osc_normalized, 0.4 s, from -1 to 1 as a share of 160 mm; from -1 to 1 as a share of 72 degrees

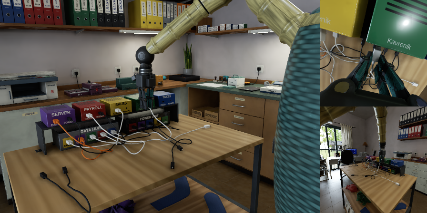R 813 -344 145, 1 0 -100, -34 -94 0, 17. Base. Camera 132 565 398, 54 -81 -23, -84 -55 -2

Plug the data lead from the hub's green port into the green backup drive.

[0.054, -0.022, 0.005, 0.000, 0.002, 0.000, 1.00, 0.000, 0.000, 0.000]
